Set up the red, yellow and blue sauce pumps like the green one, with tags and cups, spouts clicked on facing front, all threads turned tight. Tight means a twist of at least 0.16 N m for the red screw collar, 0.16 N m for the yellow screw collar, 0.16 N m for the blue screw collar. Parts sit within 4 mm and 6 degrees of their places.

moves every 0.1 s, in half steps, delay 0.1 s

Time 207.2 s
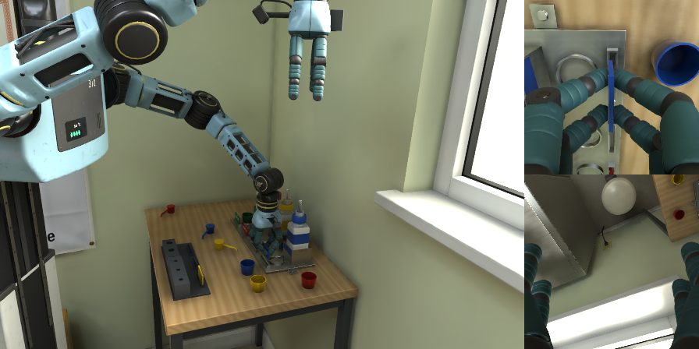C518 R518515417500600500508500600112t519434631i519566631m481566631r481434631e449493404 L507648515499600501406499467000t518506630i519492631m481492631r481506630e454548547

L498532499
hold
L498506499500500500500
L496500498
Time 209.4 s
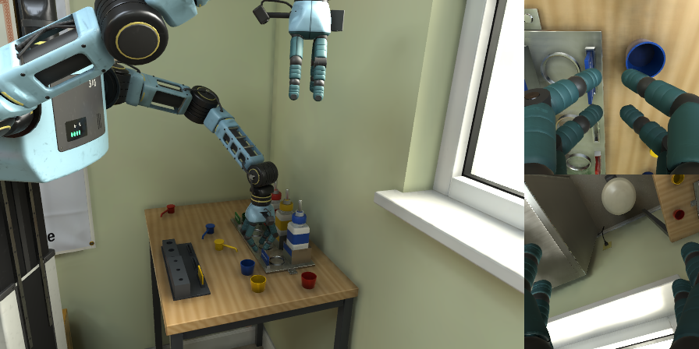C518 R518515417500600500508500600112t519434631i519566631m481566631r481434631e449493404 L497639510499600501406499467015t518516631i519484631m481484631r481516631e451542554

L359510419
L359514419498500499500
L360514422
L376512430498500499500
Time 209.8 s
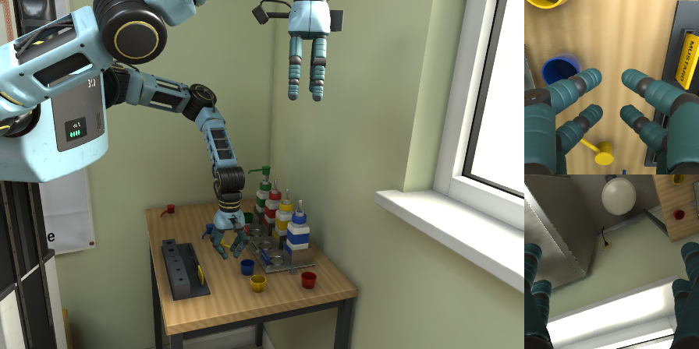C518 R518515417500600500508500600112t519434631i519566631m481566631r481434631e449493404 L475641497500600501406500467015t518516631i519484631m481484631r481516631e450543555

L398510444
L434506463
hold
hold
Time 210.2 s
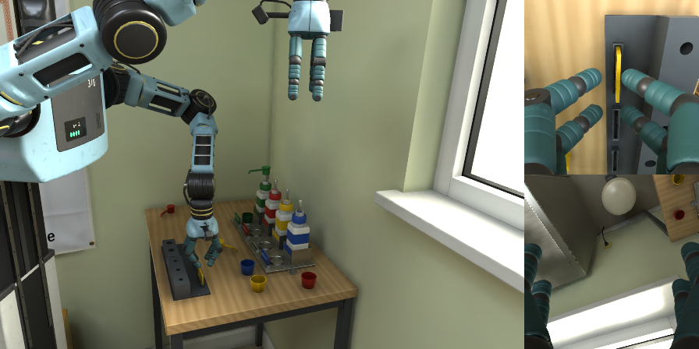C518 R518515417500600500508500600112t519434631i519566631m481566631r481434631e449493404 L462642490500600500406500466016t518516631i519484631m481484631r481516631e450546553

hold
hold
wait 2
L499518497
L500538496
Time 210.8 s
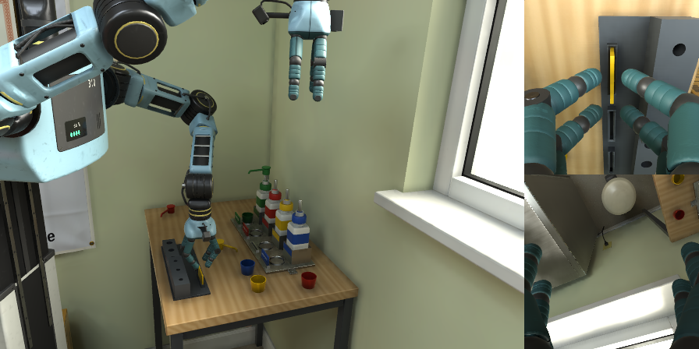C518 R518515417500600500508500600112t519434631i519566631m481566631r481434631e449493404 L462642490500600500406500466016t518516631i519484631m481484631r481516631e450547553

L500552496
L497550496t500495500i500505500m500505500r500496500
L496536498
L496522498i500505500m500505500
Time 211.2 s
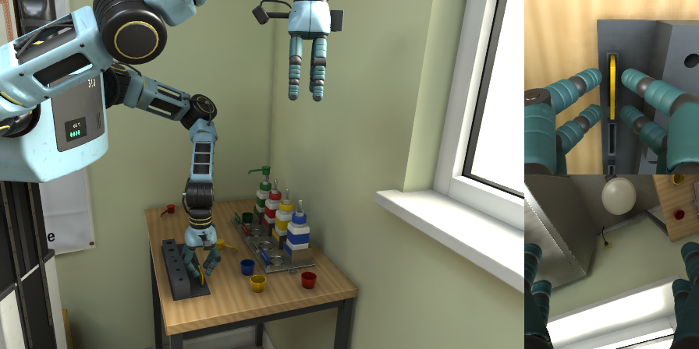C518 R518515417500600500508500600112t519434631i519566631m481566631r481434631e449493404 L462650489500600500406500466012t518514631i519486631m481486631r481515631e451551550

Lt500495500i500505500m500505500r500496500
Lt500495500i500505500m500505500r500496500
Lt500495500i500505500m500505500r500496500
Lt501500500i500501500m500505500r500496501
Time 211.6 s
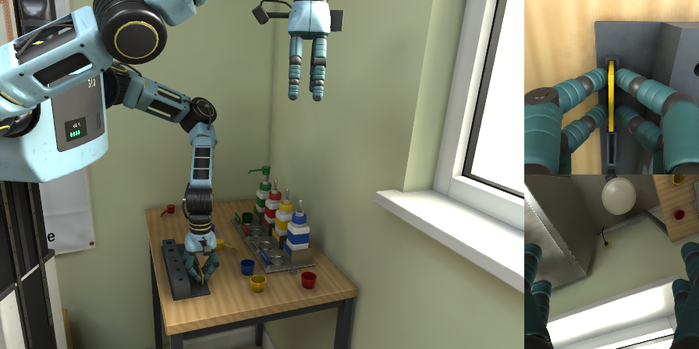C518 R518515417500600500508500600112t519434631i519566631m481566631r481434631e449493404 L462652489500600500406500467002t518508631i519491631m481491631r481510631e451552550

Lt500498499i500503499m500502499r500499500
Lt500494497i500510496m500509496r500493497
Lt500488495i500516492m500515492r500485492
L498496499t500486493i500520489m500519489r500481489
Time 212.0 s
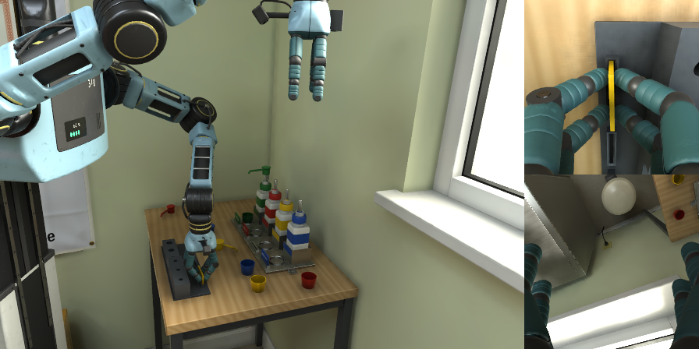C518 R518515417500600500508500600112t519434631i519566631m481566631r481434631e449493404 L462652489500600500406500467000t518508631i519492631m481493631r481509631e451552550

L498478499m500518490r500482491
L501458503500494500500t500488494r500483491
L511452517500466500500
L525460534500430500500
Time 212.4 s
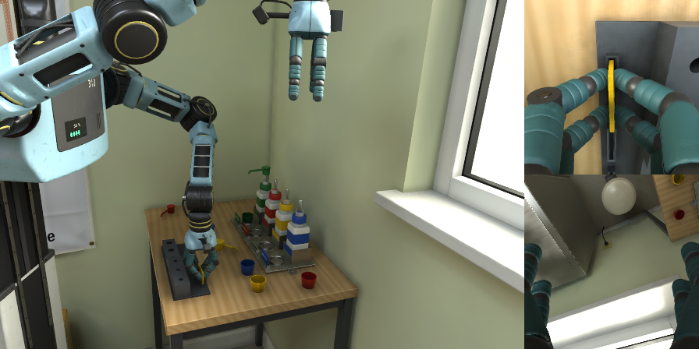C518 R518515417500600500508500600112t519434631i519566631m481566631r481434631e449493404 L462648489500600500406500465000t519507631i519492631m481493631r481508630e450549552

L537476554500398500500e475484539
L545488564502380501500
L550494572502372501500
L552498573502370501500
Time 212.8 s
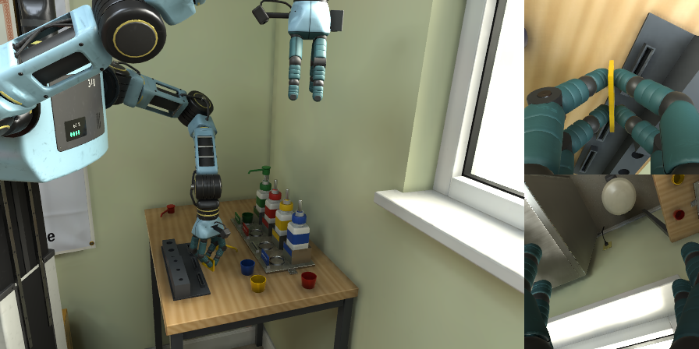C518 R518515417500600500508500600112t519434631i519566631m481566631r481434631e449492403 L468644498499600500439499421000t519507631i519492631m481493631r481508630e446547558

L552498573500370500500
L552500573501370498500
L552500573501368498500
L552500573501368498500
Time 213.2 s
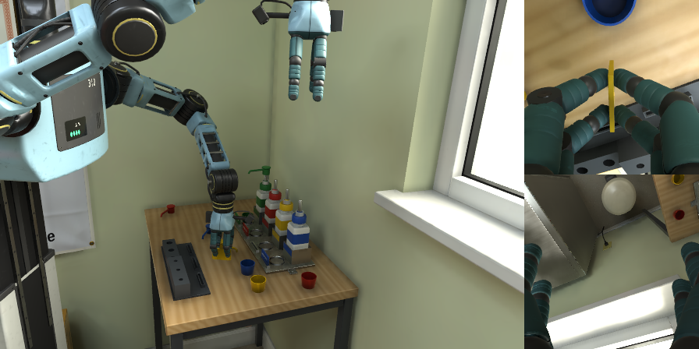C518 R518515417500600500508500600112t519434631i519566631m481566631r481434631e449492403 L477644510499600499508499400000t519507631i519492631m481493631r481508630e441547563

L552498573500368500500e489496512
Re503508504 L552498573500370500500e494496508
L552498573500370500500e495496506
L550498572501370498500
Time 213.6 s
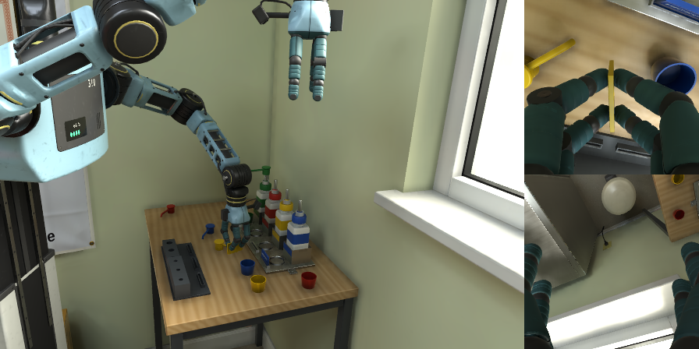C518 R518515417500600500508500600112t519434631i519566631m481566631r481434631e449493404 L486644522500600499574499433000t519507631i519492631m481493631r481508630e439546565

L550498572501368498500
L549498571501372498500
L546496563501386498500
L537498551501406498500
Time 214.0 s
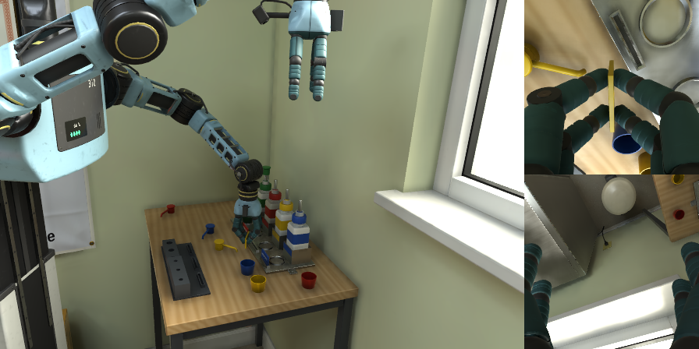C518 R518515417500600500508500600112t519434631i519566631m481566631r481434631e449493404 L495644534501600499600499500000t519507631i519492631m481493631r481508630e438547565

L522498532500440500500
hold
L501496503500490500500
hold
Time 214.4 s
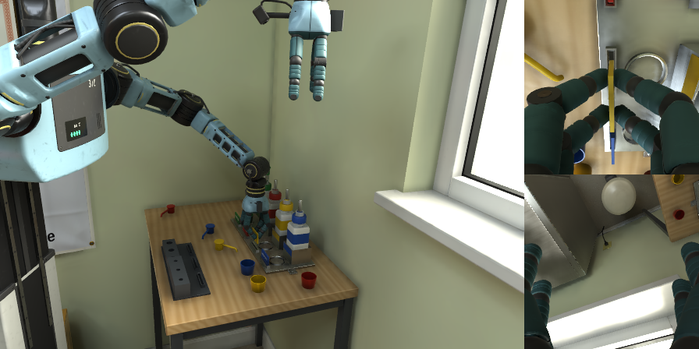C518 R518515417500600500508500600112t519434631i519566631m481566631r481434631e449493404 L499644539501600499594500533000t519507631i519492631m481493631r481508630e438548565

L499498497
hold
hold
L496518498502504501500
L496534500503506504500
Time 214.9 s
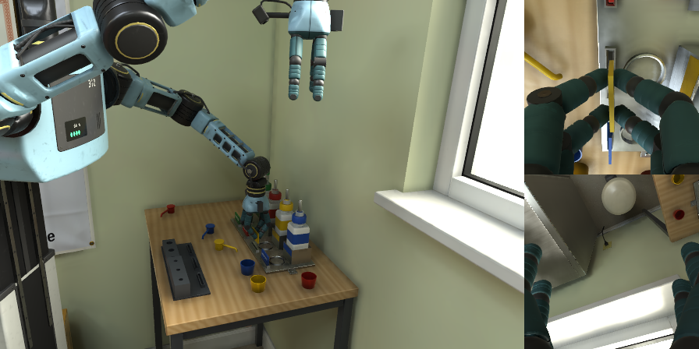C518 R518515417500600500508500600112t519434631i519566631m481566631r481434631e449493404 L499644539501600499594499534000t519507631i519492631m481493631r481508630e439548565

L496544500
L496538498501502503500
L496524498
hold
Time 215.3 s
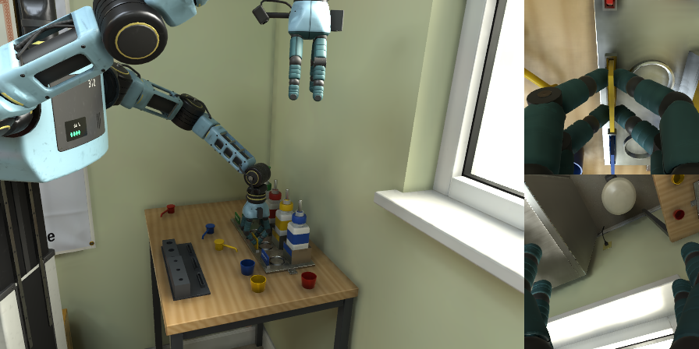C518 R518515417500600500508500600112t519434631i519566631m481566631r481434631e449493404 L499651540499600500595501531000t519507631i519492631m481493631r481508630e440552561

hold
L498500499500500500500
hold
L498500499
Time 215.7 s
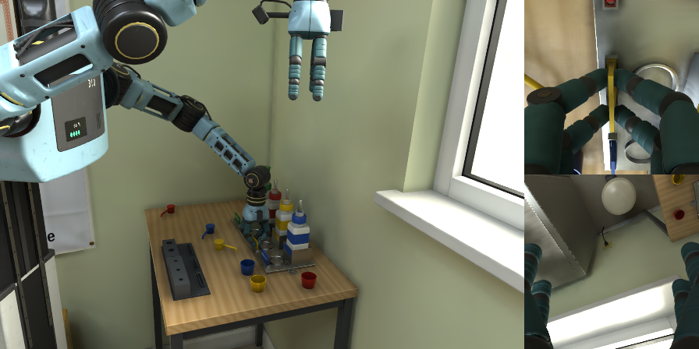C518 R518515417500600500508500600112t519434631i519566631m481566631r481434631e449493404 L499652539499600499595501531000t519507631i519492631m481493631r481508630e441552561

hold
Lt500494498i500510496m500509496r500491496
Lt500501500i500501500m500499500r500499500
Lt500502500i500498500m500498500r500502500
Lt500504500i500496500m500496500r500504500
Lt500506500i500494500m500493500r500507500
Lt500506500i500494499r500507500
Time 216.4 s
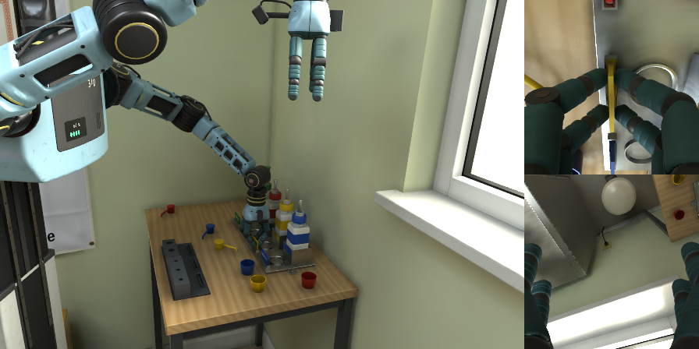C518 R518515417500600500508500600112t519434631i519566631m481566631r481434631e449493404 L499652540499600499595501531004t519510631i519489631m481490631r481511631e441552561

Li500496500r500503500
Lm500498500
L496486498
L496466498
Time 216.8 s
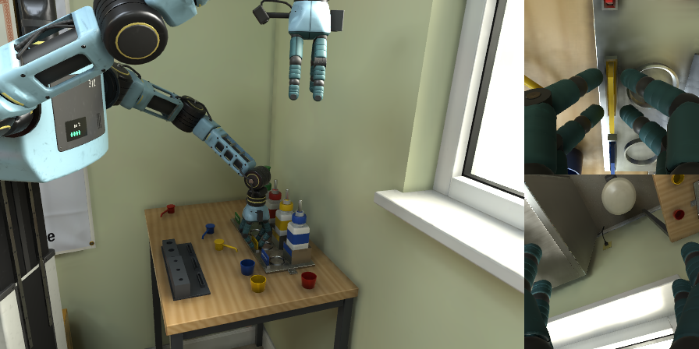C518 R518515417500600500508500600112t519434631i519566631m481566631r481434631e449493404 L499652539499600499595501531014t519515631i519485631m481485631r481515631e440552561

L499446481498492499500t500512500i500488500m500488500r500512500
L501434451493478496500t500514500i500486500m500486500r500514500
L506438411489462494500e508480502
L513456376486448493500e522494484
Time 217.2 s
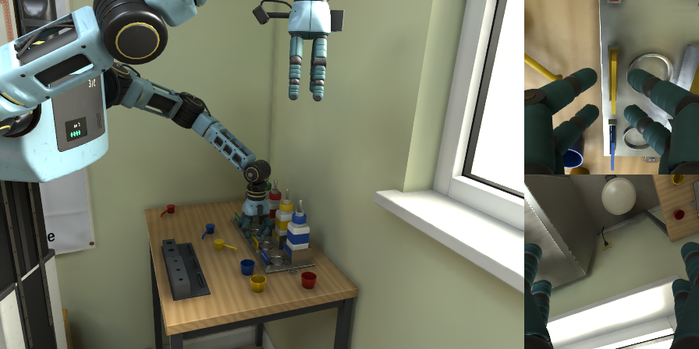C518 R518515417500600500508500600112t519434631i519566631m481566631r481434631e449493404 L499644536500600498593501538035t519526631i519475631m481475631r481525631e439548564

Re501500498 L528472357483436489500
L545484350482430486500
L570486358482426484500
L590490371484424483500
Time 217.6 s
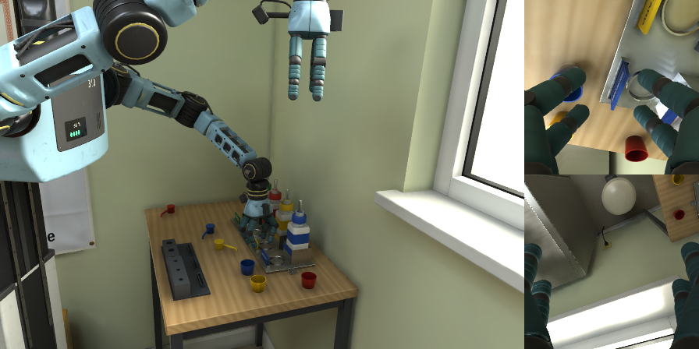C518 R518515417500600500508500600112t519434631i519566631m481566631r481434631e449492404 L505639513509599490574500567042t519529631i519471631m481471631r481529631e446550557

L611492391486424479500
L629494410489428478500
L631496431492436480500
L619496450494446481500
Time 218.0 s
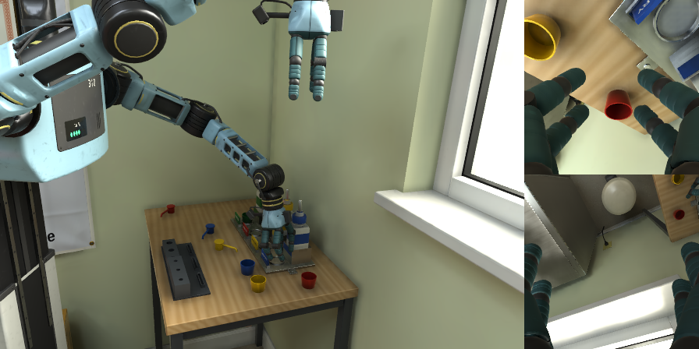C518 R518515417500600500508500600112t519434631i519566631m481566631r481434631e449492404 L524638495523597490540500591042t519529631i519471631m481471631r481529631e455555540

L587496469499460486500
L549496485
hold
hold
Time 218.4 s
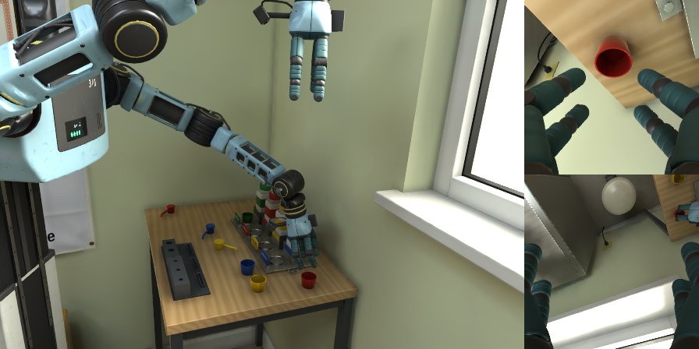C518 R518515416500600500508500600112t519434631i519566631m481566631r481434631e449492404 L538638490531595494520500598042t519529631i519471631m481471631r481529631e458556528

hold
hold
hold
hold
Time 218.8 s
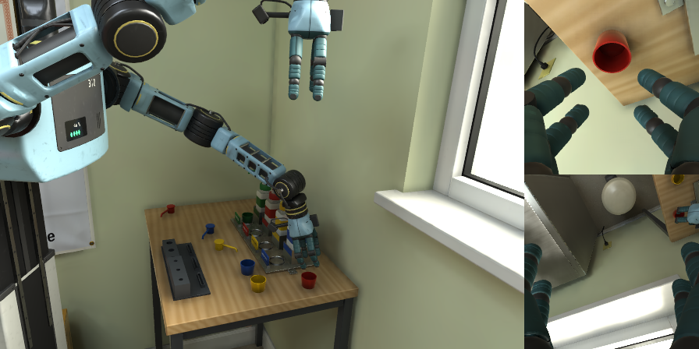C518 R518515417500600500508500600112t519434631i519566631m481566631r481434631e449492403 L538638490532595494520499598042t519529631i519471631m481471631r481529631e458556528

hold
hold
L495498502498500499500
hold
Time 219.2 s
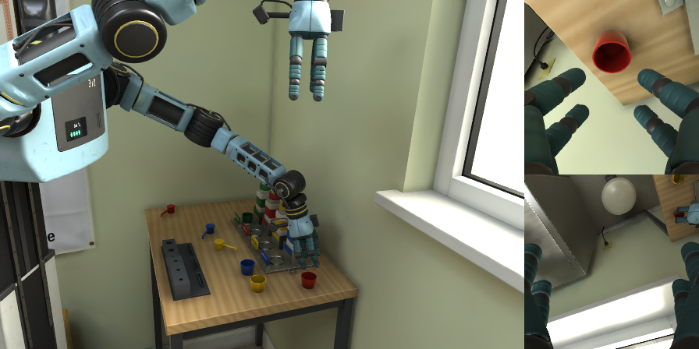C518 R518515417500600500508500600112t519434631i519566631m481566631r481434631e449492403 L538638490532595494520499598042t519529631i519471631m481471631r481529631e458556528

hold
hold
L498498499
R492510498e504514502 L498506499e503508490
R492522498e504528502 L498520499e503520490
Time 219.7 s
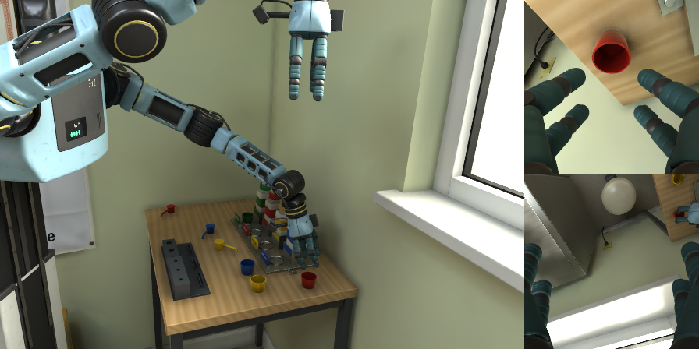C518 R518515417500600500508500600112t519434631i519566631m481566631r481434631e449492404 L538638491532594494520500598042t519529631i519471631m481471631r481529631e458556528

R492534498e504538502 L496530498e502532492
R492532498e501536503 L496528498e501530494
hold
L497504501
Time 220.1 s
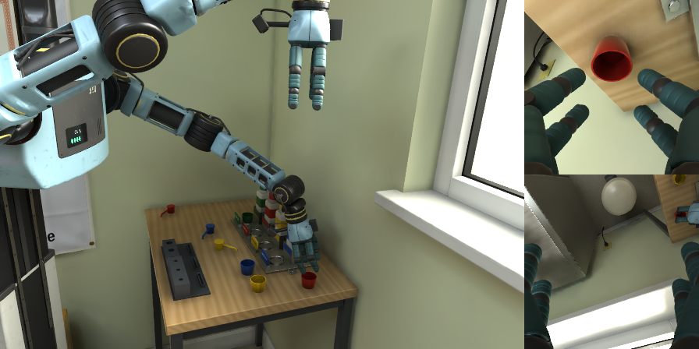C518 R518520417500600500508500600112t519434631i519566631m481566631r481434631e449497404 L538643490532595494520500598042t519529631i519471631m481471631r481529631e458560528

hold
hold
hold
hold
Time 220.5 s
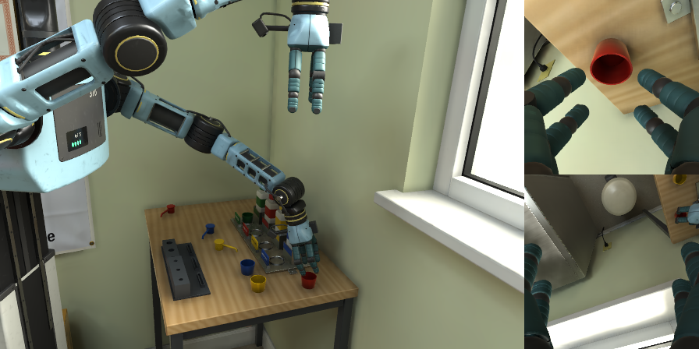C518 R518520417500600500508500600112t519434631i519566631m481566631r481434631e449497403 L538643491532594494520500598042t519529631i519471631m481471631r481529631e458561528

L494522499
L494544499
L492558498
L494558499t500494500i500505500m500505500r500495500
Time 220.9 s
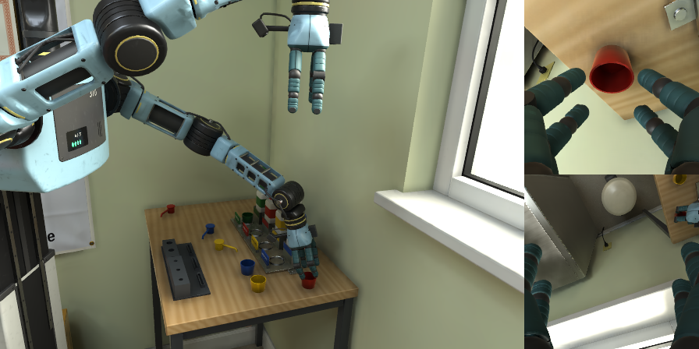C518 R518520417500600500508500600112t519434631i519566631m481566631r481434631e449497403 L538649490532595493520500598042t519529631i519471631m481471631r481529631e458563525

L496540500t500490500r500490500
L496524500t500495500i500506500m500505500r500494500
Lt500495500i500506500m500505500r500496500
Li500506500m500505500r500497500
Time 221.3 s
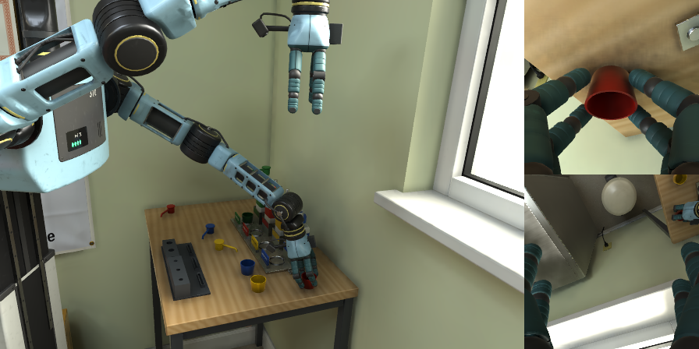C518 R518520417500600500508500600112t519434631i519566631m481566631r481434631e449497403 L538654490532595493520500598029t519522631i519476631m481476631r481522631e457566519

Li500504499m500503499
Lt500495499i500508498m500508498r500492498
Lt500492497i500512496m500512496r500487496
Lt500492497m500512496
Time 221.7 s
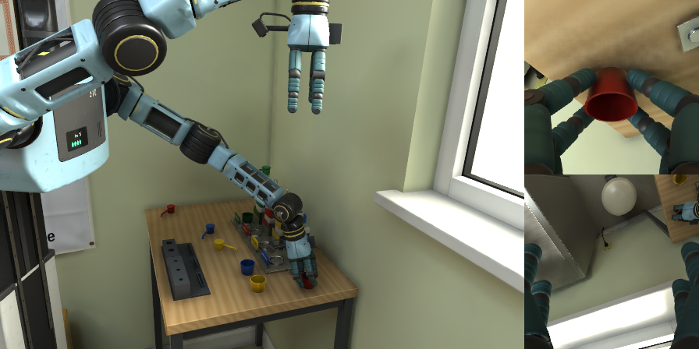C518 R518520417500600500508500600112t519434631i519566631m481566631r481434631e449497403 L538654490532594494520500598022t519519631i519481631m481480631r481519630e457566519

hold
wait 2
L496496500
L496490500
L494476499
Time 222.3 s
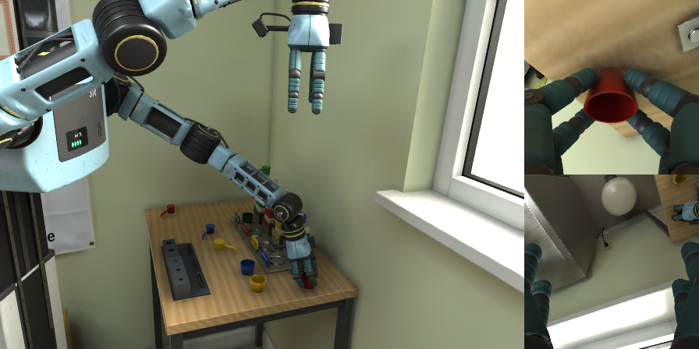C518 R518520417500600500508500600112t519434631i519566631m481566631r481434631e449497403 L538654490532594494520500598021t519518630i519481631m481480630r481519630e457566519

L486438506500496500500
L471402516500492500500
L441386539500486500500
L410394563500480500500
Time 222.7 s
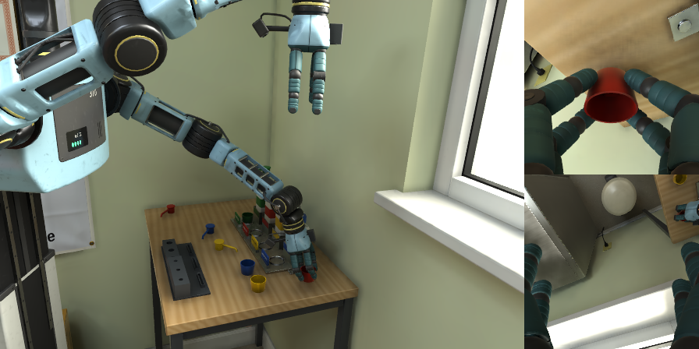C518 R518520416500600500508500600112t519434631i519566631m481566631r481434631e449497403 L536644492533594495517500599021t519518630i519481631m481480630r481519630e457560534

L384416584500476500500
L373438596499474502500
L374460610499474502500
L384476622501472503500
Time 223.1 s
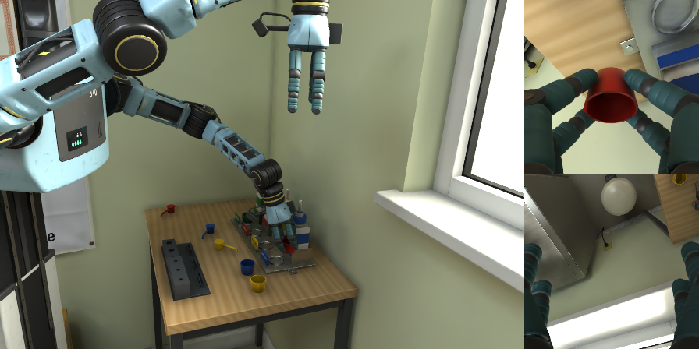C518 R518520417500600500508500600112t519434631i519566631m481566631r481434631e449497403 L518631505534594499504500600021t519518630i519481631m481480630r481519630e445553558

L402492636501470503500
L418506647501470503500
L441522654499470502500e422462558
L461534660499472502500
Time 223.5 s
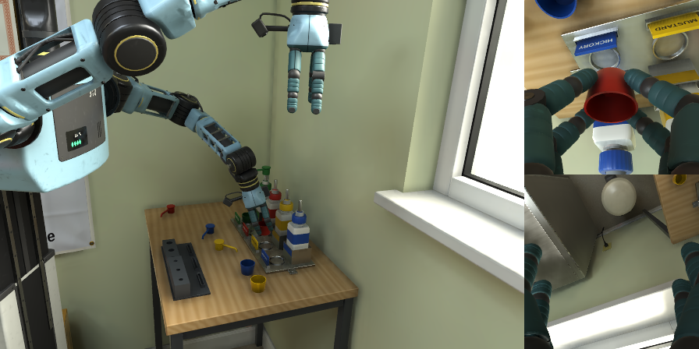C518 R518520417500600500508500600112t519434631i519566631m481566631r481434631e449497403 L503630527533594504488500599021t519518630i519481631m481480630r481519630e430547573

L479544661502472501500
L490550657502474501500
L496546640502478501500
L499540617500482500500
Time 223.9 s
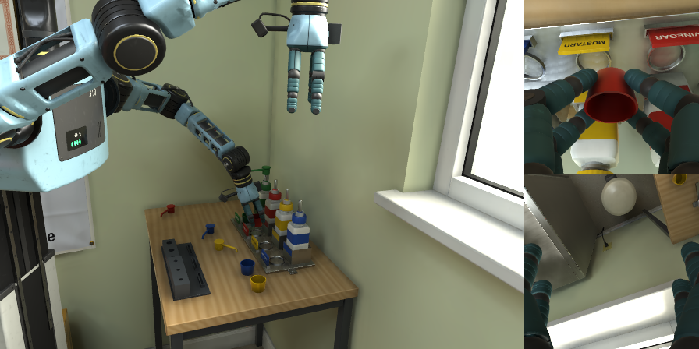C518 R518520417500600500508500600112t519434631i519566631m481566631r481434631e449497403 L499638553531595509473500596021t519518630i519481631m481480630r481519630e423544576

L499524574501488498500
L498510538
hold
hold
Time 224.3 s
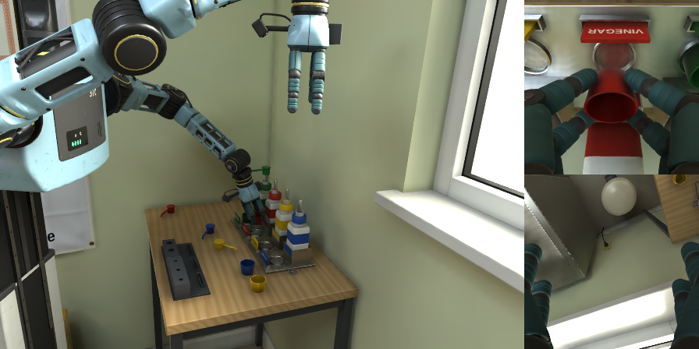C518 R518520417500600500508500600112t519434631i519566631m481566631r481434631e449497403 L500642566531594511467500594021t519518630i519481631m481480630r481519630e422545577

L497498496502500501500
hold
hold
hold
